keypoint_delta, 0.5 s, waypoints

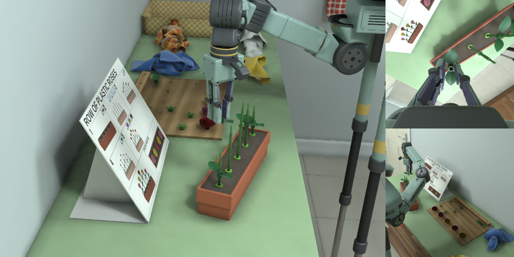R 83 571 1242, 0 100 0, 83 0 56, 21. Base. Camera 806, 1 44 90, 100 -3 0

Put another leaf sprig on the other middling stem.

R526505498505500503496500496 B500500500
